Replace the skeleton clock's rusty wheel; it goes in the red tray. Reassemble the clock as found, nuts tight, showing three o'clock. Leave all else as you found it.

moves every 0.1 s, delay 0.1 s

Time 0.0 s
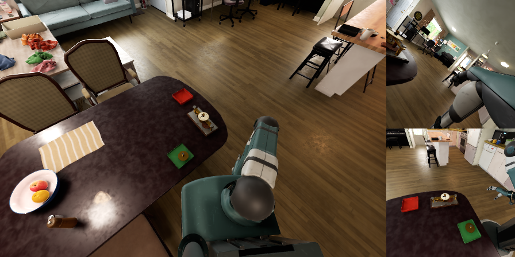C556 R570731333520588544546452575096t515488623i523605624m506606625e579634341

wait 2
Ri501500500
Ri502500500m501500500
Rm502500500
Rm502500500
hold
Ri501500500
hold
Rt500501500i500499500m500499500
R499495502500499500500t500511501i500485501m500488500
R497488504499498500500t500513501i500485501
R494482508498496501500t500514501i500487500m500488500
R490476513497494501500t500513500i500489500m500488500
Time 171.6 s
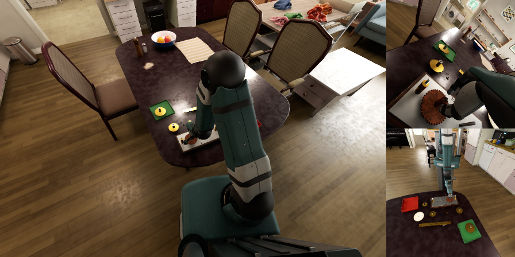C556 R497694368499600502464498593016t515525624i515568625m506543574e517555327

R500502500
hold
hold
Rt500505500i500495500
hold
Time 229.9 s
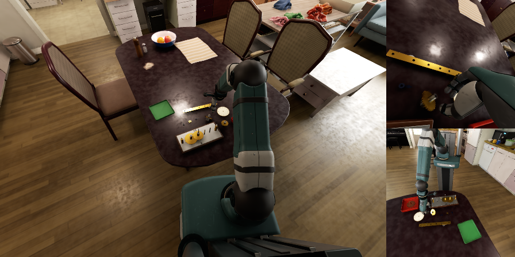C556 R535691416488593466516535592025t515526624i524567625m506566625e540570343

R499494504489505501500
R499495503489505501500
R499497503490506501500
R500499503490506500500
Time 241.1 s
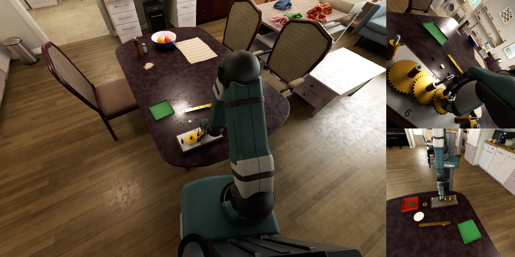C556 R519697376512599507466497594011t515533624i524559625m506559625e528558333

Rt500494500
Ri499504500m500504500
R500499500
R500492500t501500500
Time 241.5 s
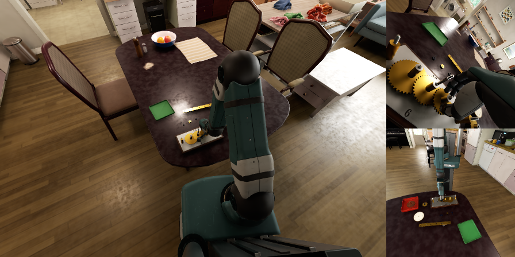C556 R519697376512599507466497594025t515527624i524567625m506567625e528558333

R500485500
R501478500
R504475502500501500500
R514477508500506501500
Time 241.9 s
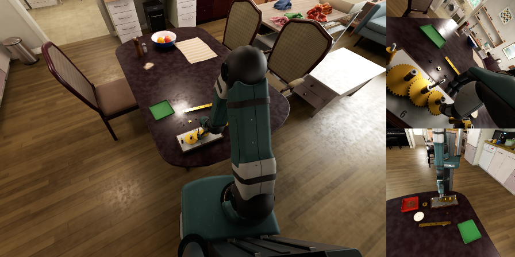C556 R519690376512599508466497594025t515527624i524567625m506567625e529553329

R526481513499511503500
R536488519499515504500
R543495523499517504500
R547502525500517504500
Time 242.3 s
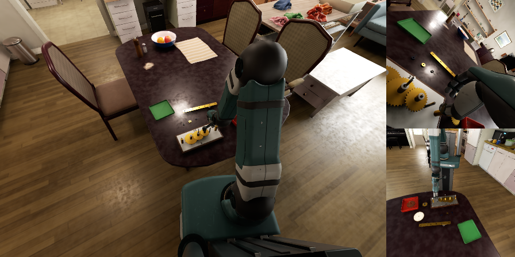C556 R531683382508600505483497598025t515527624i524567625m506567625e536548324

R548506524500517504500
R545512522500516504500
R541517520500514504500
R533521516500511503500
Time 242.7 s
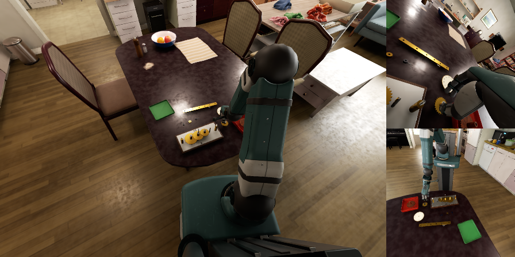C556 R549687392503600503507497600025t515527624i523567625m506567625e545552328

R524523511500507502500
R515522506501504501500
R508518503501502500500
R504510501
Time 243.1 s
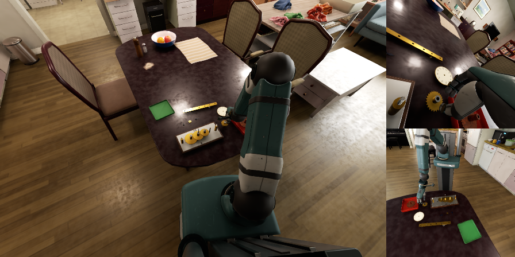C556 R558696396500600503517497598025t515527624i523567625m506567625e551561335

hold
hold
R500500499
hold
hold
